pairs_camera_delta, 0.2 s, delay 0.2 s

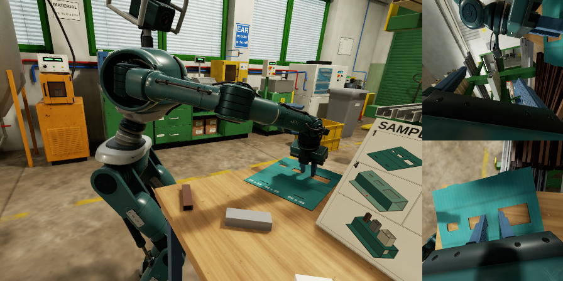R 356 112 827, 24 77 59, 73 26 -63, 26. L 355 -76 867, 59 18 -79, 39 80 47, 110. Base. Camera 371, 4 -95 -32

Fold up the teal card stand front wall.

R: position x=+12 y=-33 z=-41 rotation rx=+7.7 ry=+12.7 rz=-4.7 grip=-26 | L: position x=-1 y=+20 z=+8 rotation rx=+0.0 ry=+0.0 rz=+0.1 grip=-53 | base forward=+0 left=+0 turn_left=+0.0
